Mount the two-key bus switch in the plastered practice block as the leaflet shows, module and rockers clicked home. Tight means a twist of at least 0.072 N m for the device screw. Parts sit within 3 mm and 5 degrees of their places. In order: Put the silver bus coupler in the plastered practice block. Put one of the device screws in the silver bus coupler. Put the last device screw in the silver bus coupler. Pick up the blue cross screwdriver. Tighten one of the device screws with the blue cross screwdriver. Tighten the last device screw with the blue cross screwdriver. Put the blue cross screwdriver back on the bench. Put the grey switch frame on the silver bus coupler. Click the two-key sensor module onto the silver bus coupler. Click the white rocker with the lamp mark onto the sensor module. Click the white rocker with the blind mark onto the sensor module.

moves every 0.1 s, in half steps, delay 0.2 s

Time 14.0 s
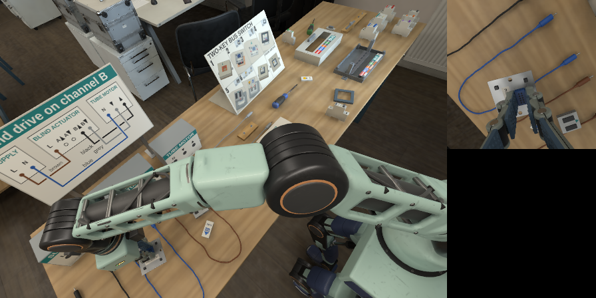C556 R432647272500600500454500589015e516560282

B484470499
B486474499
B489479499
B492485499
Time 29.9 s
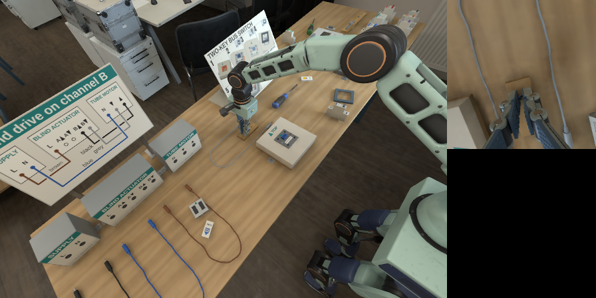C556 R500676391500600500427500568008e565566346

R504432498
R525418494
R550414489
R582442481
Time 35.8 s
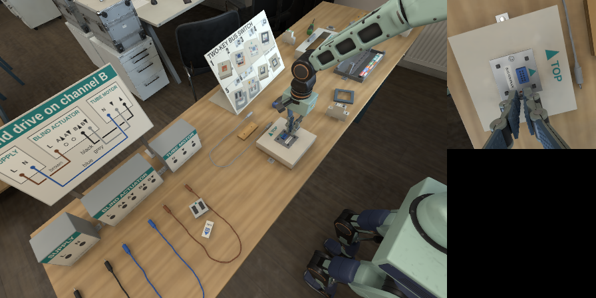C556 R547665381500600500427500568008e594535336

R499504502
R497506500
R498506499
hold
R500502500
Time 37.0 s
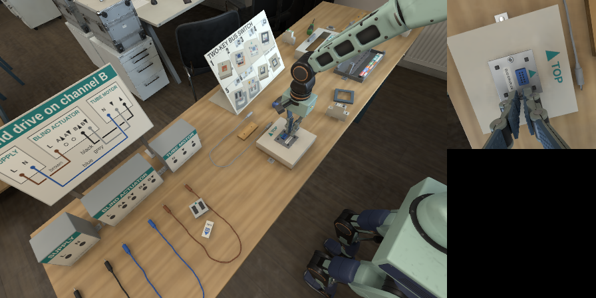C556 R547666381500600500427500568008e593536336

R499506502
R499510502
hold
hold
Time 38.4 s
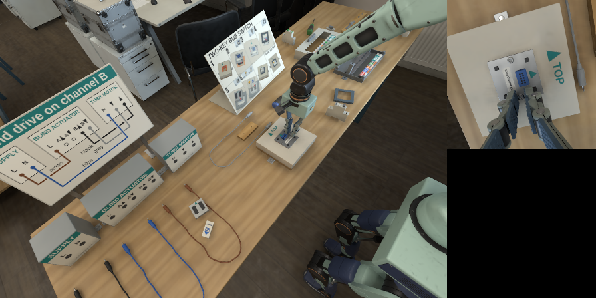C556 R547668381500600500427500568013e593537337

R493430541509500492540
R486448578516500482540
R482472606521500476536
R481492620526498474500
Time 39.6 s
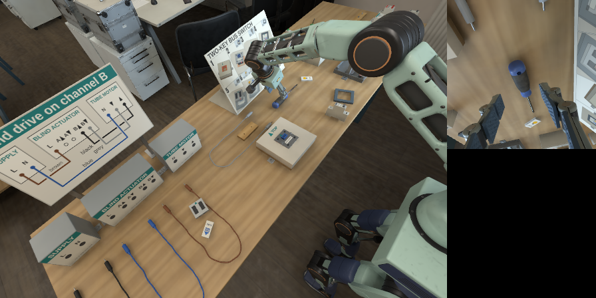C556 R538660429534587535427501568060e568562345

hold
R500500500502500501500
hold
hold
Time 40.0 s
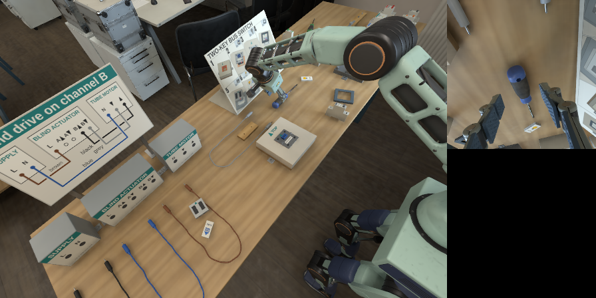C556 R538665430534587536426500568060e567564346

R511526509500498500500
R523550519501496498500
R527558524
R518548522500498500500
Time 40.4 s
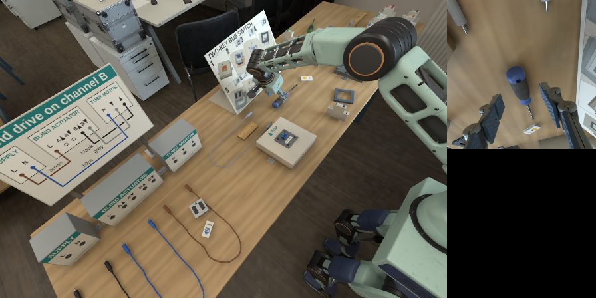C556 R539666431533587537426500567060e567565346

R512532514
R508520509
R505508504
hold
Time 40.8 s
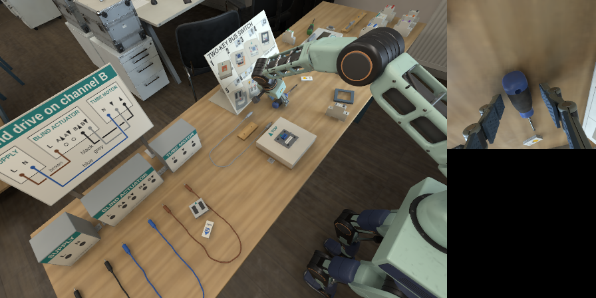C556 R543678435533587537425500566060e567571350

hold
R500500500500500500464
hold
hold
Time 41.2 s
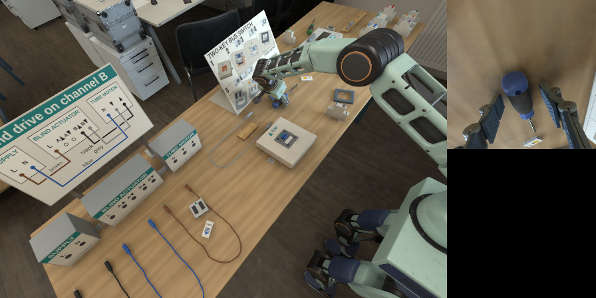C556 R544678436533587538425500566060e567572351

hold
hold
hold
hold
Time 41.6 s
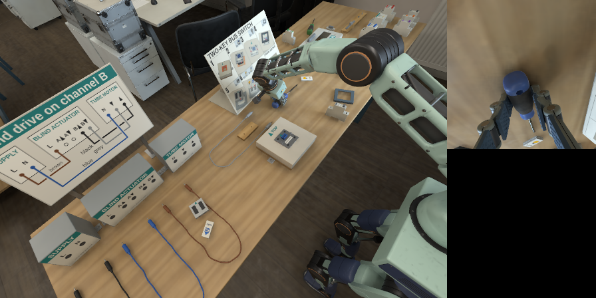C556 R544678436533587538425500566032e567572351

hold
R500468500
R500432500
R500400500
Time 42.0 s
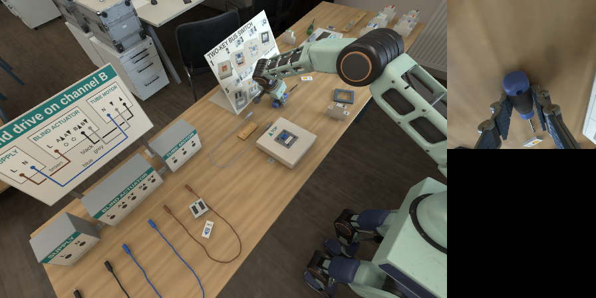C556 R544678436533587537425500566032e567572351

R498384499
R497378495
R494382485499500502500
R485408452495500503500
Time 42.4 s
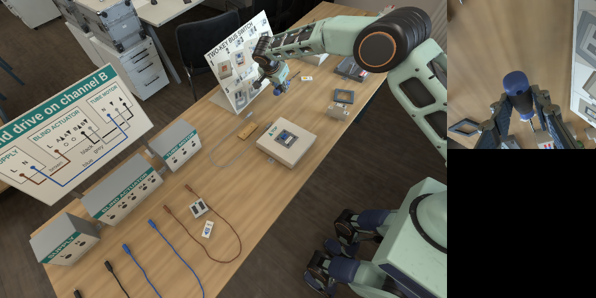C556 R544655435533587538425500566032e571561347

R473434418492500507500
R467468394490502510500
R463490386487502510500
R461500382487502510500
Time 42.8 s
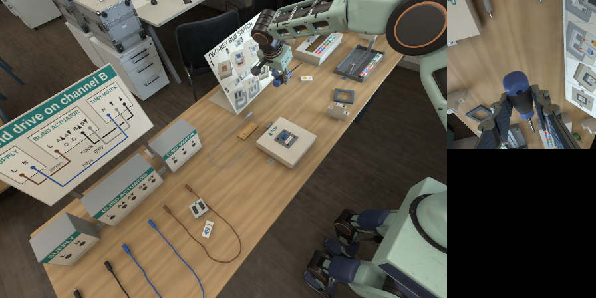C556 R540637422529589535425499566032e575547339

R461502379487502510500
R459502378487502510500
R462502383487502510500
R462502383486500512500
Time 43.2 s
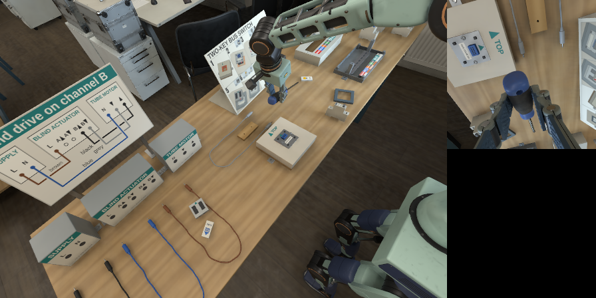C556 R532637396522594526425499567032e578537328

R461502382486500512500
R461500379487502510500
R462500383487502510500
R461500382486500512500
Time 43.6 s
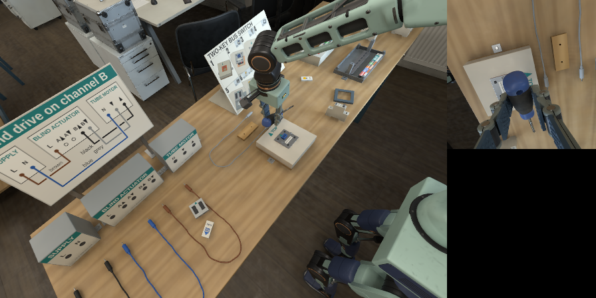C556 R524637370514598517426499567032e581530319

R461500382487500510500
R461502379487502510500
R463512386487502510500
R469542404490500510500
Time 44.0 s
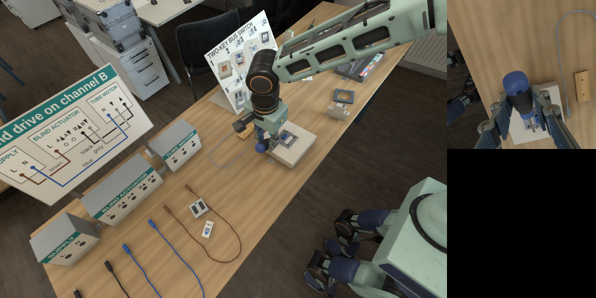C556 R516637344506600508426500567032e584526311

R478574434492500507500
R488582467
R496568489
R501538498499500502500
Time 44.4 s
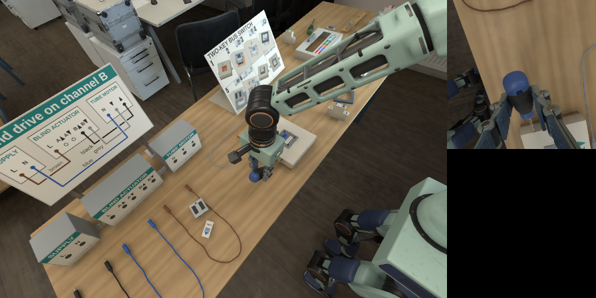C556 R511646326501600501427500568032e581526308

R502510501
hold
hold
R510498510
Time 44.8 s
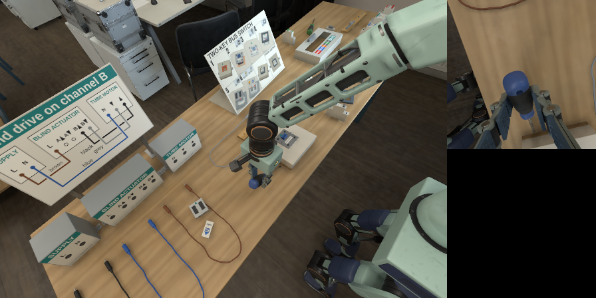C556 R510655325500600500427500568032e576529311

R521492522
R528474530
R528456530
R534452535
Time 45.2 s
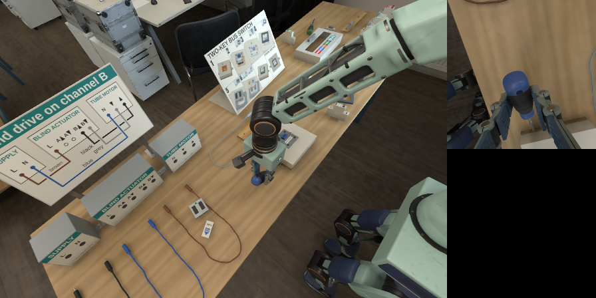C556 R512655327500600500426500568032e578529311

R537456540
R539460541
R540464542
R542472544
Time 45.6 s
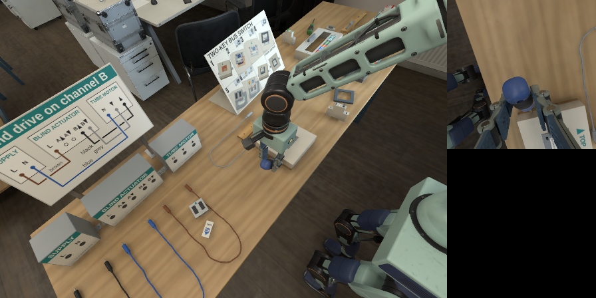C556 R520644335499600499427500568032e587524310

R545476546
R539484541
R534490537
R531494532
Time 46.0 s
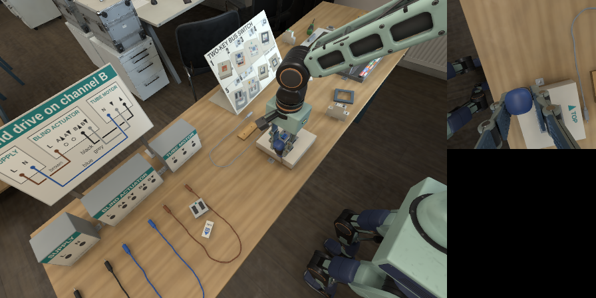C556 R528639343499600499426500568031e594522309

R529496528
R518498516
R506498505501500498504
R502500501
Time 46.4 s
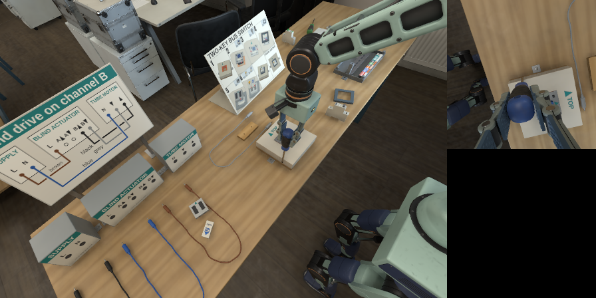C556 R535637351499600499426500568031e597521309

hold
hold
hold
R491484493
R484464485
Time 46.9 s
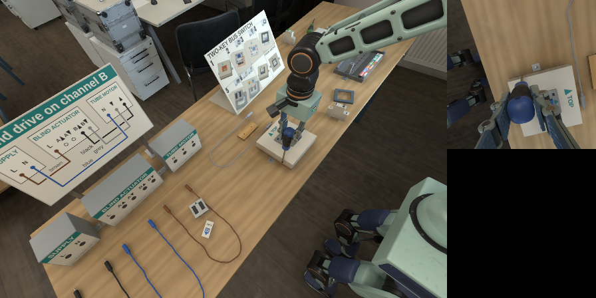C556 R535637351499600499426500568031e597521309

R487444487501500498500
R497436500
R504444527500498500500
R510464552499496502500
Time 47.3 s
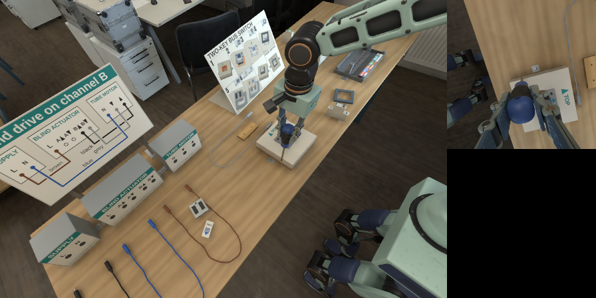C556 R533628349500600501426500568031e598520306

R515484568499494502500
R515496571500494500500
R515500565501496498500
R510502552501496498500
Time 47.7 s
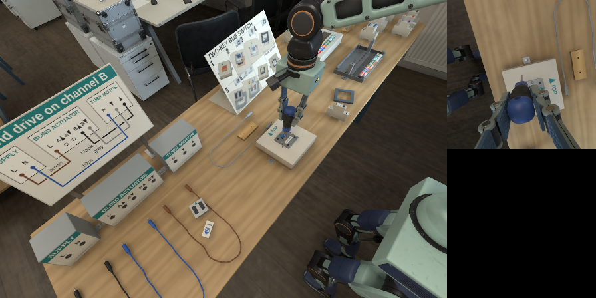C556 R535621361500600500424500565031e599520308

R505500529
hold
hold
R500500500
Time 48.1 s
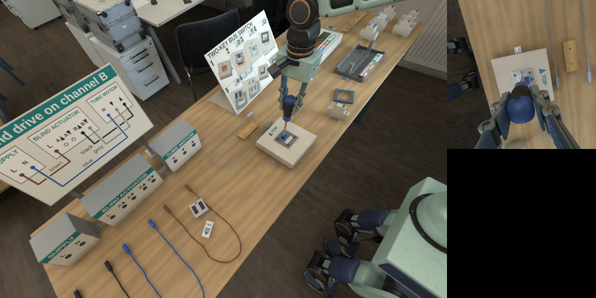C556 R537621370501600500423501563031e597522314

hold
hold
R498522499497494500500
R498542499496488502500
R499546502497492500500
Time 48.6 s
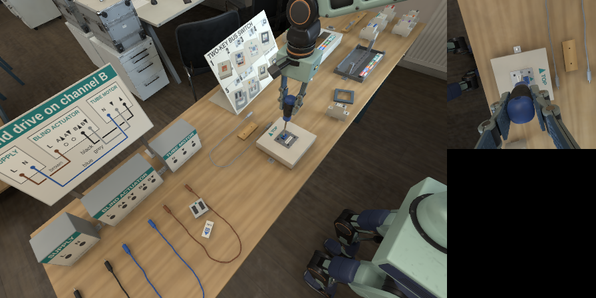C556 R537622370500600500422500563031e597522314

R499532502500506500500
R500518500500546500500
R500512500500588500500
R500512500500608500500
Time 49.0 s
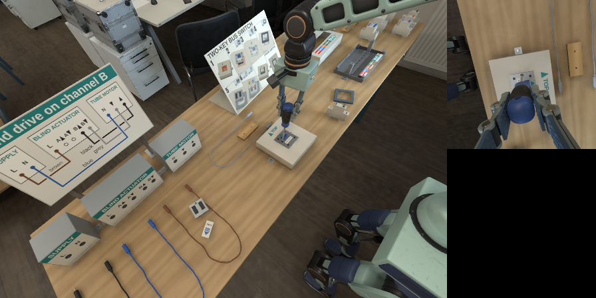C556 R537629370500600498421501561031e596524317

R498512499500610500500
R500512500500612500500
R500512500500614500500
R500512500500612500500
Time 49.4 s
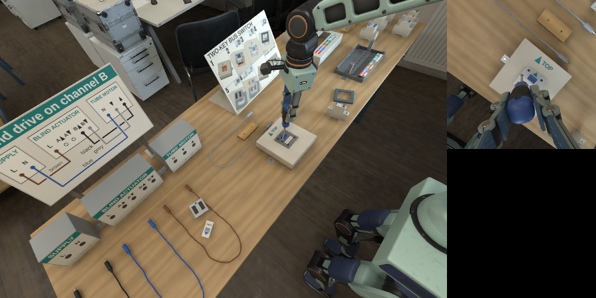C556 R537629370499600499493501600031e594524315

R498512499500614500500
R498512499500612500500
R498512499500614500500
R500512500500612500500
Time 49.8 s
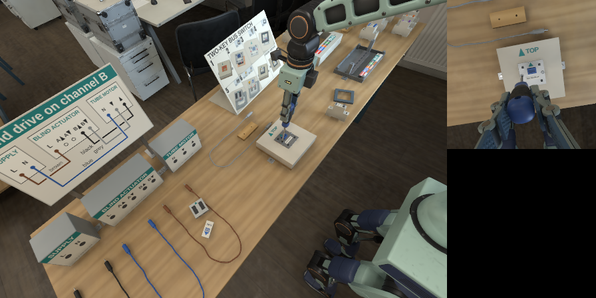C556 R537629370498600500570501572031e592523312

R500512500500614500500
R498512499500612500500
R498512499500610500500
R498512499500612500500
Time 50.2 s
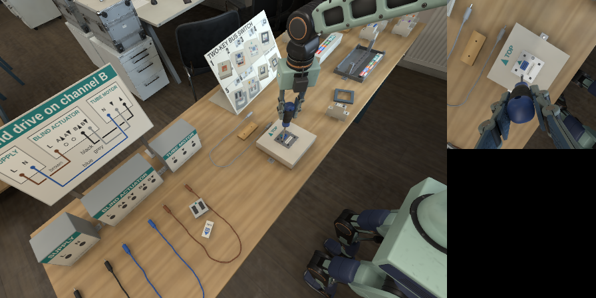C556 R537629370499600501600501506031e589523309

R498512499502614501500
R498512499502612501500
R498512499502610501500
R497512500502612501500
